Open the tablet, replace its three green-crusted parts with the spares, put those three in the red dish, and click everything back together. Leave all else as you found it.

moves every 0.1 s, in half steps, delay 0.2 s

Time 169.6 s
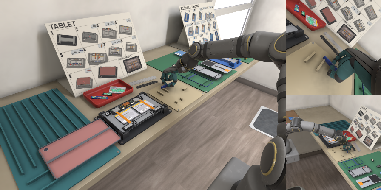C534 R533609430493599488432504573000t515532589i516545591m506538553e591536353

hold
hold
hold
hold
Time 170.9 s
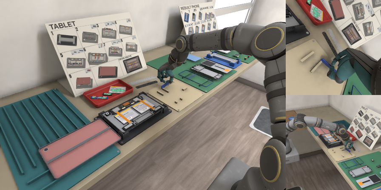C534 R532607432520598493429519568001t514529589i516547591m506538553e579533354

Ri499502500m500498506
Rm500500505
R500500500500504500500m499500504
R502498496502516502500
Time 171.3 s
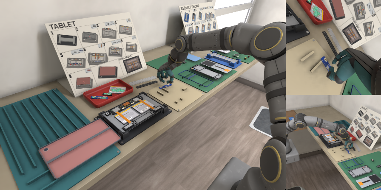C534 R532607432521598494429519568004t514527590i515551591m506536558e579533354

R504498494504528504500
R506500492504536506500
R506502494504536506500
R502502496502526504500
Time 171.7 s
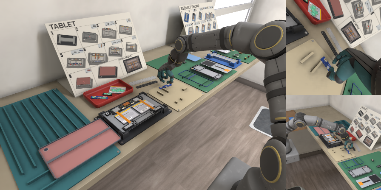C534 R532607431519598493436518575005t514527590i515552591m505536562e578530352

hold
hold
hold
hold
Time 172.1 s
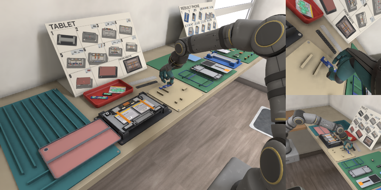C534 R532607431515598492447515583005t514527590i515552591m505536562e576528350

R502508500502498502500
R502518500504498504500
R502522500
R502516500
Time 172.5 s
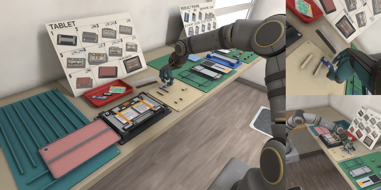C534 R532608431515599492446515583005t514527590i515552591m505536562e576528350

R502510500
hold
hold
hold
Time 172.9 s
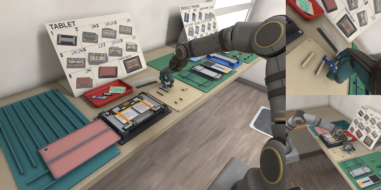C534 R533610431514599493446513583005t514527590i515552591m505536562e577529351

Rt500502500i500498500
Rt500505500i500495500
hold
Ri501495500
Rt501502500i501495500
Rt501502500i501495500
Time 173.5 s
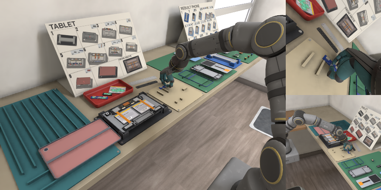C534 R533611431514599493446513583000t514531590i515548592m505536562e577529351

Rt500503500
Rt500503500
Rt500504500i500498499
Rt500501499
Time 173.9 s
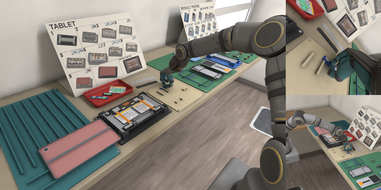C534 R533610431514599493446513583000t515534591i516544592m505536562e577529351

Rt500501498i500496498m500501498
Rm501500498
Rm501500497
Rm500500498
Rt501502500m500500498
Rm500501498
hold
R500496500
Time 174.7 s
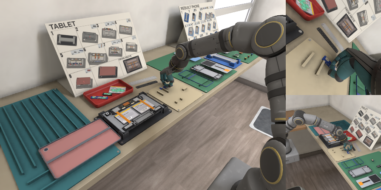C534 R533610431514599493446513583000t515533590i516542591m506537557e577529351

R498494500
R498490500
R498486500
R498480502
R498476502
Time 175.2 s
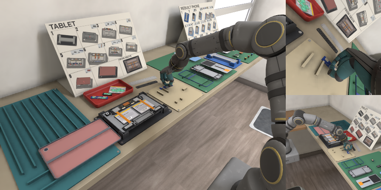C534 R532609431514599493446513583000t515533590i516542591m506537557e577528350

R498482502t500502499i500499499
hold
R498496500
hold
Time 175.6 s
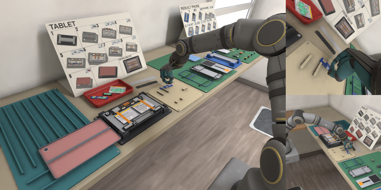C534 R532606431514599493446513583000t515533590i516543591m506537557e577528350

R500498500
hold
R504502500500502504500t500501499i500499499m500500501
R508510496499506512500t500497500i500504500m500500502
R510512496499506516500t500494500i499509500m500501503
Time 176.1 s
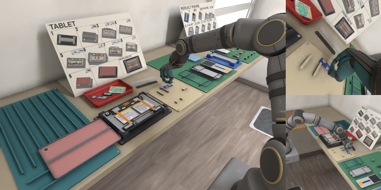C534 R532606431514599493446513583000t515533590i516543591m506537557e577528350

Rt500493500i499509500m500500502
Rm500500502
Rt500498500m500499503
hold
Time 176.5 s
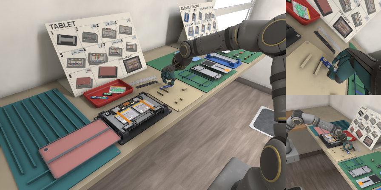C534 R533608430506600493448509585005t514527590i515552591m506537560e580528349

R500500500
R500502500
R500510498
R500520498502502500500
R500522498
